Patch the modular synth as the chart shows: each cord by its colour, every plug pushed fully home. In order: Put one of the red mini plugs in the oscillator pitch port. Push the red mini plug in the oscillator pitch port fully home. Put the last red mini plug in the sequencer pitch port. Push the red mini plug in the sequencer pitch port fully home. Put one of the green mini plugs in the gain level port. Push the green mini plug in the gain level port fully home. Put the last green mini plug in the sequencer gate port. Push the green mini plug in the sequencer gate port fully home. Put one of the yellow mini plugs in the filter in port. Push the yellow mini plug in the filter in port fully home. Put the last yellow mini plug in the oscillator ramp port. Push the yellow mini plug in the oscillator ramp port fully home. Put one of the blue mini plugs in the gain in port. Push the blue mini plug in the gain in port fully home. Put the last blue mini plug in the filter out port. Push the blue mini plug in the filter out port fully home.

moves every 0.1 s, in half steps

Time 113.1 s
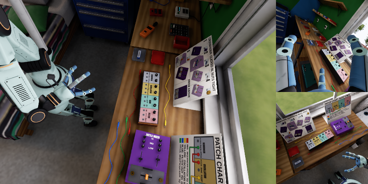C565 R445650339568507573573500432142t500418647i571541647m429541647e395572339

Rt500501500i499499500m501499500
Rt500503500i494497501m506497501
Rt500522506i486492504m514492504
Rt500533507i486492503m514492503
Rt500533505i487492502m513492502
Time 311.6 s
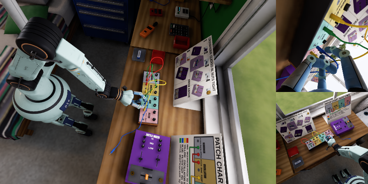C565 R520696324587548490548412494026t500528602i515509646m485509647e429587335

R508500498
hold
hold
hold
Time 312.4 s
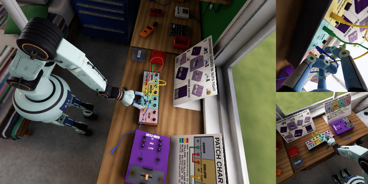C565 R521696324587548489548412495024t500529602i514508646m486508647e429587335

Ri492495499
Ri493496498m507496498
Ri490495496m511494496
Ri486493493m514492494
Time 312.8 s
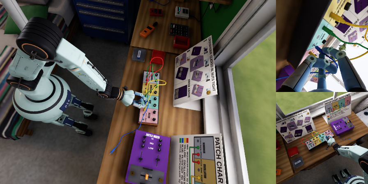C565 R521695324587548489548412495018t500529602i510505647m490505647e429587335

Ri483492491m516492492
Rt500500499i481493490m519492490
Ri479495488m521495488
Ri478498487m522498488
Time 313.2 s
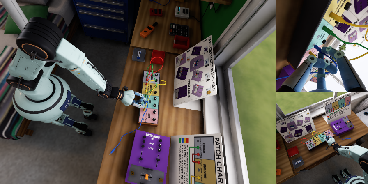C565 R521695324587548489548412495014t500528601i509501647m491502647e429587335

hold
hold
R497504501
R496508499
R496510499
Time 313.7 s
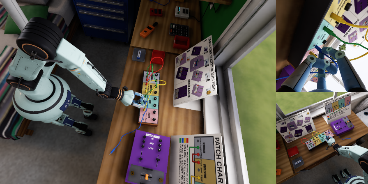C565 R521696324587548489548412495015t500528601i508503647m491503648e429587335

R497512501
R498516499
R498518499
R500518500i496497497m504496496
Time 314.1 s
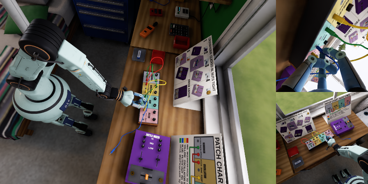C565 R520697324587548489547412495017t500528601i508507647m491507648e431588335

R500518500i493493495m507493494
Rt500500501i490490493m508491493
Ri486486490m512488490
Ri486484489m515485488
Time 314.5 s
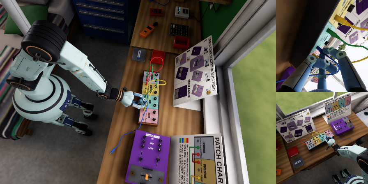C565 R521698324587547489547412495017t500529602i509506647m491506647e431589335

Ri486484489m515484488
R497512501i495492494m505492494
Ri501497496m499497496
Rt500500499i506502498m494503498
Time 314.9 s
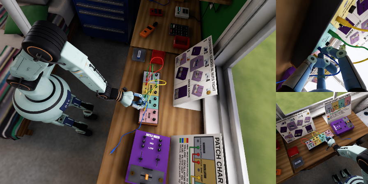C565 R520699324587548489548412495015t500528602i509501644m491501644e432589335

Ri509509501m491509501
Ri507509503m492510503
Ri502504503m498504503
Rt500500501i499500502
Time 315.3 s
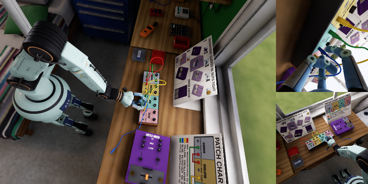C565 R520700324587548489548412495028t500528601i517510647m484509646e432589335

Rm504499502
Ri498499500m505498502
Rm503499502
Rm500499500
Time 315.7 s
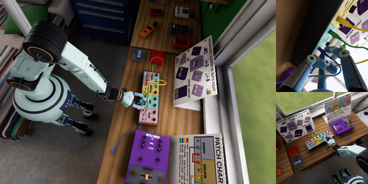C565 R520700324587548489548412495024t500529602i515508647m487508648e432589335

Rm498500499
hold
R497500501m498501499
R482498502
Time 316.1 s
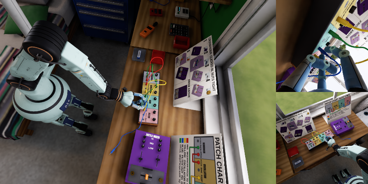C565 R520700324587548489548413495025t500529602i515508647m486508647e432589335

R466494504
R457492500495496508500
R454492494488492518500
R455492480482488527500
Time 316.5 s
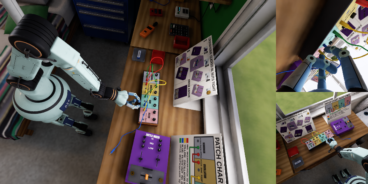C565 R510698323583555490556417502026t500529602i515508647m485508647e426584335

R458494465479486532500
R466494446473484537500
R473496432470482542500
R472498422470478550500
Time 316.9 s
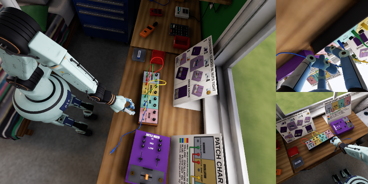C565 R502698311565575487575439526026t500528602i515509647m485509647e417578332

R471500416468476553500
R473500420471478551500
R478502428480478549500
R478502431484478547500
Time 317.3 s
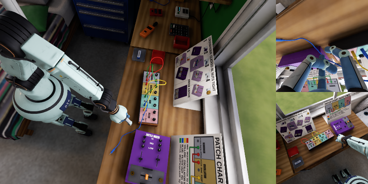C565 R496699295537591481584476549026t500529602i515509647m485509647e416578329

R475508421482474557500
R471514409484470568500
R471522409488470573500
R472530415492472574500
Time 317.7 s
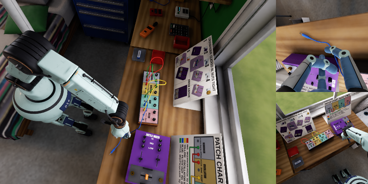C565 R488702276494597476571521568026t500528602i515509647m485509647e426587321

R477540437498482551500
R480548458499492528500
R487534480
R496512495498498503500
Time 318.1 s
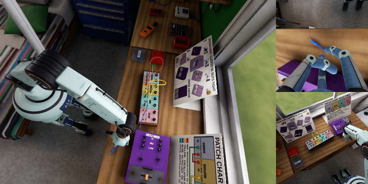C565 R484710268478594474561534572026t500529602i515509647m485509647e435598315

hold
hold
hold
hold
hold
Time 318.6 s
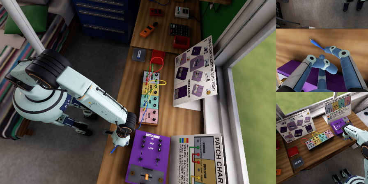C565 R484710268477594474560535572026t500529602i515509647m485509647e436598315

R491508485
R482514469499502497500
R480518468
R485518476500502500500
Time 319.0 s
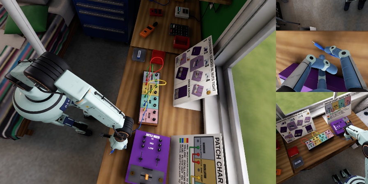C565 R481712264478594474562534571026t500529602i515509647m485509647e435599312

R490518486
R494516491
hold
R498504499
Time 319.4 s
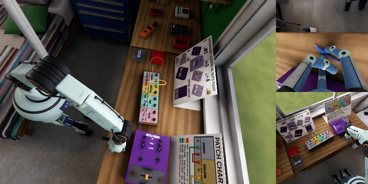C565 R479715261477594474562534571025t500529602i514508647m485509646e435601311

hold
Ri501501500
Ri502501500
Ri503502500
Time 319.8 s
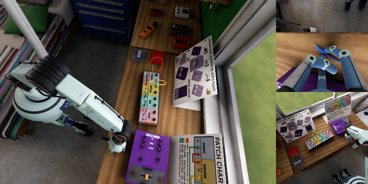C565 R479716261478594474562534571026t500528602i515509646m485508646e435601311

Ri503502501m500501501
hold
Ri496498500m504499500
Ri496498500m504499500
Rm504499500
